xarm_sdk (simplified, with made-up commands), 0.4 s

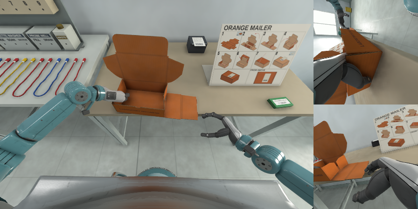R 363 -213 21, 23 84 -49, 97 -22 7, 75, tips 15 2 125, 21 92 125, 4 91 125. L 522 193 22, 67 4 -74, 5 99 10, 3, tips 13 -38 123, 19 -56 123, 4 -56 125. Base. Head 1 57. Camera 156 0 501, 55 1 -84, 2 -100 0
right.set_servo_cartesian([362.8, -213.1, 20.9, 171.7, -60.0, 84.3])
right.set_gripper_position(662)
right.move_thumb(15.3, 1.7, 124.8)
right.move_index(20.8, 91.6, 125.2)
right.move_middle(4.2, 91.4, 125.5)
left.set_servo_cartesian([522.0, 192.7, 21.7, 172.5, 41.6, 171.9])
left.set_gripper_position(28)
left.move_thumb(13.0, -37.6, 123.2)
left.move_index(18.7, -55.6, 123.3)
left.move_middle(4.0, -55.8, 125.1)
base.move(0.0, 0.0, 0.0)
head.move(1.0, 56.8)

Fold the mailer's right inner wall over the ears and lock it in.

right.set_servo_cartesian([366.9, -184.3, -22.0, 171.9, -60.0, 84.1])
right.set_gripper_position(664)
right.move_thumb(15.4, 1.4, 124.8)
right.move_index(20.7, 91.7, 125.2)
right.move_middle(4.2, 91.6, 125.5)
left.set_servo_cartesian([520.8, 193.8, 7.1, 172.2, 43.4, 171.4])
left.set_gripper_position(0)
left.move_thumb(19.6, -73.2, 103.8)
left.move_index(19.9, -37.1, 114.5)
left.move_middle(4.9, -41.7, 118.0)
